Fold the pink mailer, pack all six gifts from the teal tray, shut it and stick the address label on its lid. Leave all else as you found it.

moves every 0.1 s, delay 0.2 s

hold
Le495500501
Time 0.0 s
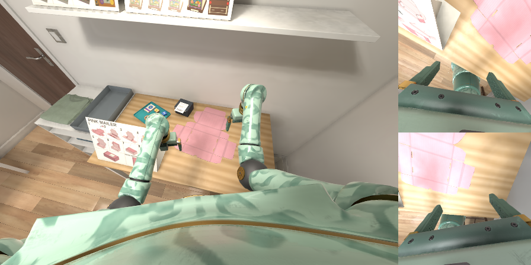C557 R549640348499600500599501512110e541602279 L462653324500600499599500511110e447609254 E494557

Le487500503
Le482500504
hold
R500499499 L500499499
hold
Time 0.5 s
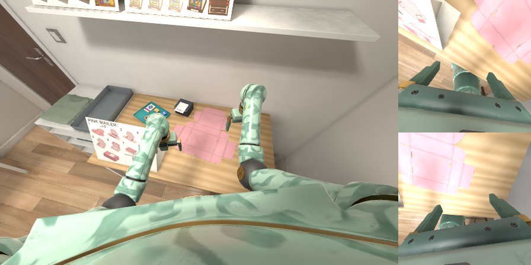C557 R549640348499600500599501512110e541602279 L462653324500600500599500511110e443609255 E494557

hold
hold
L500500500
Re507502500
R500499500e516504500
Re519504500
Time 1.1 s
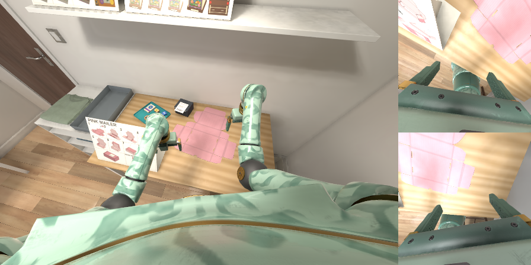C557 R549640348499600500599501512110e541602279 L462653324500600499599500511110e442609255 E494557

hold
hold
hold
B500498498
R500500500 B501489492
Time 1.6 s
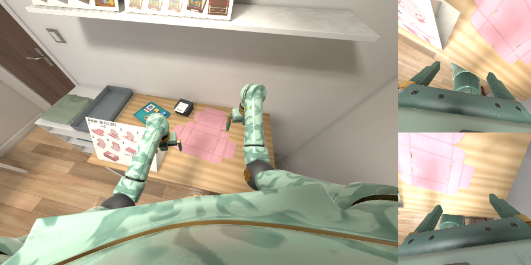C557 R549640348499600500599501512110e547603279 L462653324500600499599500511110e442609255 E494557

B502477483
B503466475
B503460470
B503458469
B503464472
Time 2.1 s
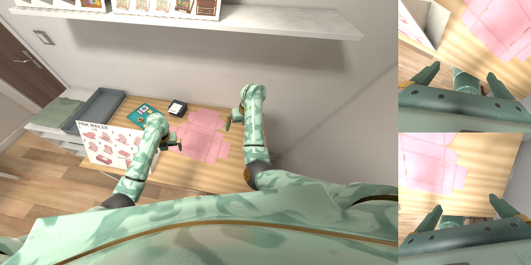C557 R550639348500600500599500512110e551603279 L462653324501600500599499511110e445609257 E494557

B502473480
B501487490
hold
hold
hold
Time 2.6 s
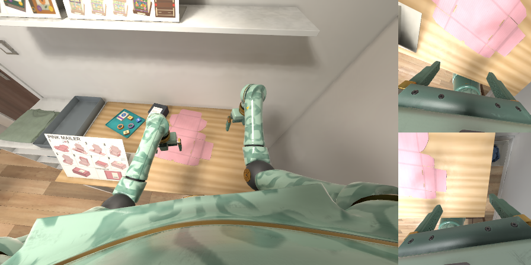C557 R549640348499600500599501512110e545603278 L461653324500600499599500511110e440609255 E494557

hold
hold
hold
hold
hold
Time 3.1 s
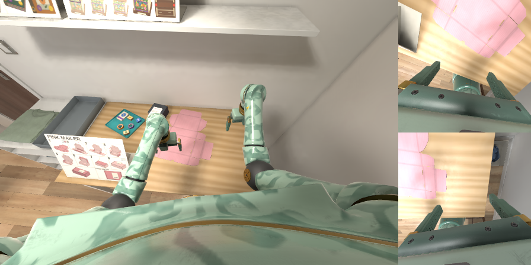C557 R549640348499600500599501512110e546603279 L462653324500600499599500511110e442609255 E494557

hold
hold
R500500500500500500460 L498489509503515497460
R500499500500500500460 L496478519506530493460
R499499500500500500460 L494470526508540491460
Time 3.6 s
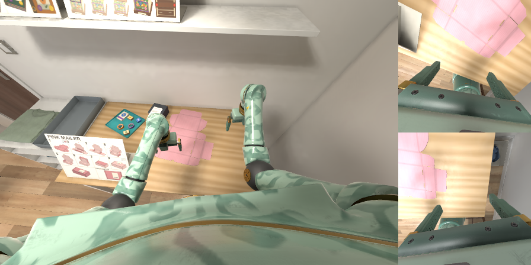C557 R549640348499600500599501512110e547603279 L462653324500600499599500511110e442609255 E494557

R500500500500500500460 L494467528509544490460
R500500499500500500460 L495465528509546489460
R500500499500500500462 L495465527509546489470
L494465527509546489500
L494465527509546489500e490475533
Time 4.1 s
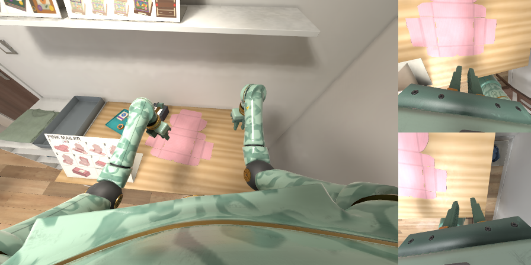C557 R549640348499600500599501512028e547603279 L460640335517598507586489451015e430604266 E494557

L494465526509546489500e495472534
L494465525510546490500e498467535
L493467523509542491500e501464534
L495472518508535492500
L497483510505522495500
